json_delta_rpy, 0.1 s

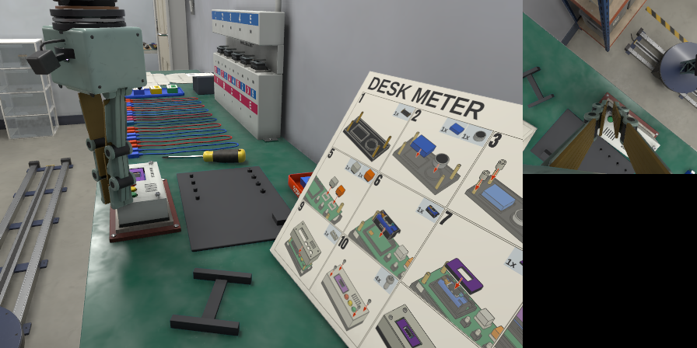R 736 171 79, 0 0 -100, -99 15 0, 15. Base. Camera 1214 -178 346, -48 79 -40, 85 52 1

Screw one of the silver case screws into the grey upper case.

{"arm": {"position": {"x": 1.5, "y": -0.3, "z": 0.1}, "rotation": {"roll": 0.0, "pitch": 0.0, "yaw": 8.6}}}
